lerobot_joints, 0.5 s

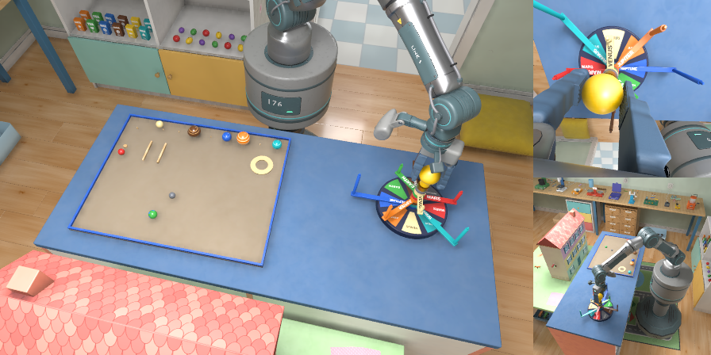R joints -43 42 78 0 59 -123, 507 438 159, 0 0 -100, -25 -97 0, 51. Torso joints 120. Base. Camera 1154 190 1009, -54 -14 -83, -22 97 -1
{"j1.pos": -42.6, "j2.pos": 42.1, "j3.pos": 78.2, "j4.pos": 0.0, "j5.pos": 59.4, "j6.pos": -122.9, "grip.pos": 56, "t1.pos": 120.3, "forward.pos": 0.0, "left.pos": 0.0, "turn_left.pos": 0.0}

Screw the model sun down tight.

{"j1.pos": -44.8, "j2.pos": 42.5, "j3.pos": 77.5, "j4.pos": 0.5, "j5.pos": 60.3, "j6.pos": -52.8, "grip.pos": 50, "t1.pos": 120.3, "forward.pos": 0.0, "left.pos": -0.1, "turn_left.pos": 0.0}
